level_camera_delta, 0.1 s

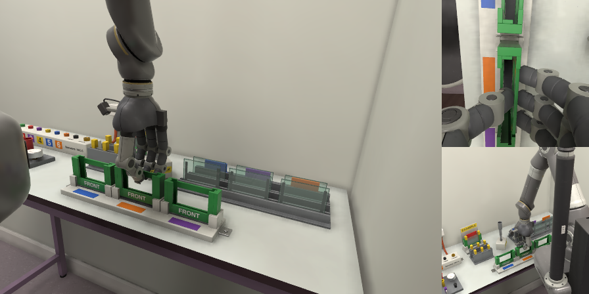R -165 242 546, 1 100 5, 37 -5 93, 0, tips 0 -12 175, 30 10 178, 0 10 178, -30 10 178. Camera 328, 2 30 95, 100 -7 0

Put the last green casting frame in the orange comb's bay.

R500504500500500500501t500518491i500489495m500491497r500490496
